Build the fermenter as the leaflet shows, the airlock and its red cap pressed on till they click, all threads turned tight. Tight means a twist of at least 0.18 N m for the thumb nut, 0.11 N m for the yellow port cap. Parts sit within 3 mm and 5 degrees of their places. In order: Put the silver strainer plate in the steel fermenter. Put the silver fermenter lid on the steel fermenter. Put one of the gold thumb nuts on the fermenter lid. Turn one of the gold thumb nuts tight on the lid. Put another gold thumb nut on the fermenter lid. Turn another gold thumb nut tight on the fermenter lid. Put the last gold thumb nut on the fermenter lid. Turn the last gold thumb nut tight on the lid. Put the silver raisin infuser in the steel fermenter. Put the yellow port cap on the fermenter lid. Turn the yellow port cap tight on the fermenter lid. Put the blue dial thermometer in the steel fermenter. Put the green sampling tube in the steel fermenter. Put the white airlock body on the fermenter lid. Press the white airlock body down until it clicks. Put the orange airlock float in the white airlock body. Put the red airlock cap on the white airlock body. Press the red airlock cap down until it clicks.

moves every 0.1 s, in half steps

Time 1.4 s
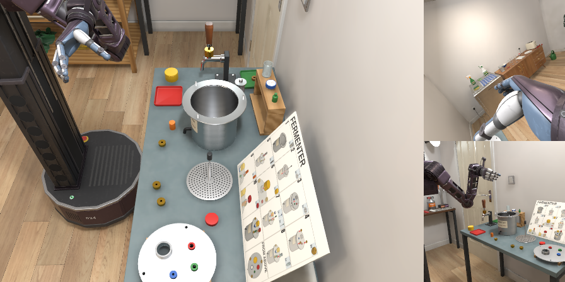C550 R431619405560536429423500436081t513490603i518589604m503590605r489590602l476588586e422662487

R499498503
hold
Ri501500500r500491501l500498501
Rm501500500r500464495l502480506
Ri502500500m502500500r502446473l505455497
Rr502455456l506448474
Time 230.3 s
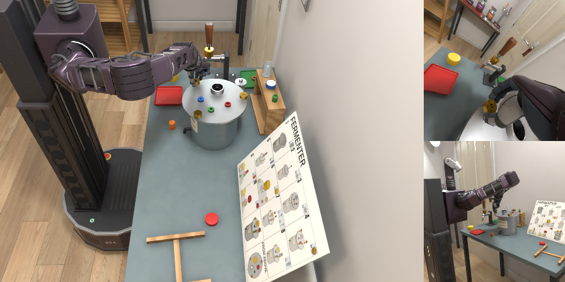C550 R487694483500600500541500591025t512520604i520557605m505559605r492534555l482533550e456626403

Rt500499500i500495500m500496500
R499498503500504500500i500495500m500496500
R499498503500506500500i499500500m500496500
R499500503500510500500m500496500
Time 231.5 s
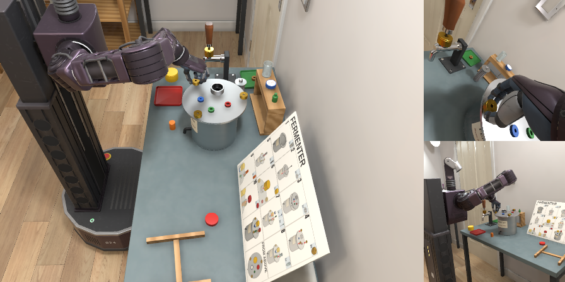C550 R487694483499600500599501514019t512522604i521554605m506554605r492534552l482533547e462624414

R499500503500608500500r500500498l501501498e495402645
R498498501499608498500t503516496r500500498e479410648
R497498499497608499500e484446628
R498498501498608501500r500501498l500500498e486472609
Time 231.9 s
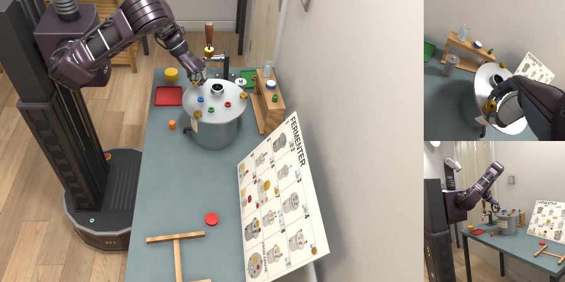C550 R487694482500600500583500445019t512522604i521553605m506554605r492534550l483534545e460608441

R498498501500606500500e488484595
R498498501500606500500e496498578
R498498501500606500500
R498498501500604500500t504516495i498490497r500501499l500501499e503514552
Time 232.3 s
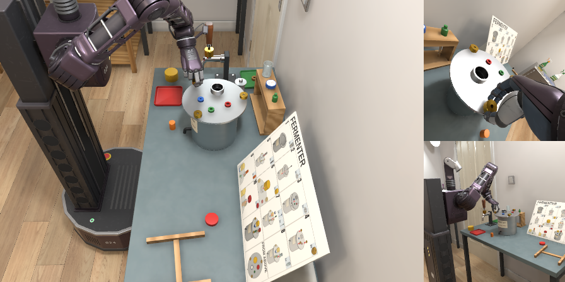C550 R487694482499600500526500403019t511522604i521553605m506554605r492535548l482534543e460608456

R499498503500574500500
Re493500523
R499498503500508500500
hold
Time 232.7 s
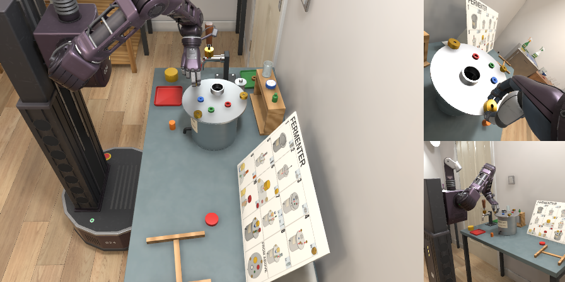C550 R487694482499600500501500400019t512522604i521553605m506555605r492535547l482535543e459609462

hold
R498498501500494500500t503509498i498494498m499495498
R498498501500484500500t500502500i500499500m500499500e502498490
R498500501500452500500t500498500i500502500m500502500e508500465
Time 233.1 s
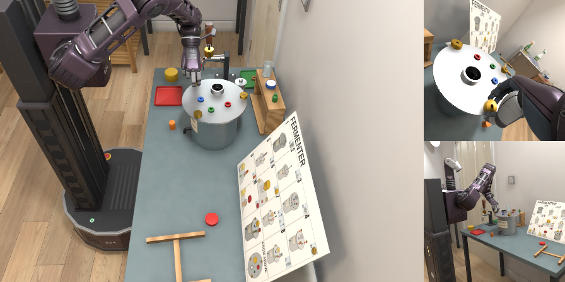C550 R487694482500600500506500400020t512522604i520554606m505555605r492535547l482535543e459608461

R501500502500416500500t500496500i500504500m501504500
R501500502502392499500t500493500i500509500m500508500r500500501l500499501
R498498501500388500500t500493500r500500503e481470451
R496498502500388500500t500496500i500505500m500504500r500499503l500499503
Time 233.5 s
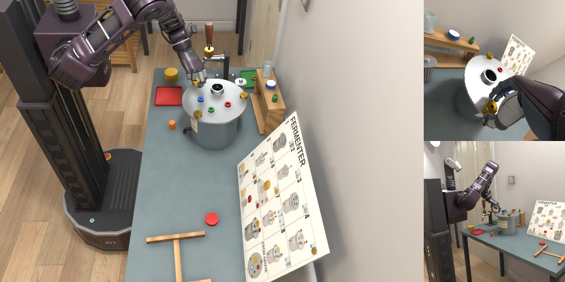C550 R487694482500600500571500430035t512515604i521562606m505563606r492535549l482534543e458605452

R496500502500390500500t501500500r500499506l500499503e503506405
R499500503500388500500t500502500l500499505e517534374
R501500502502390499500i499500500
R501500502502388499500t500501500l501500503e498546372
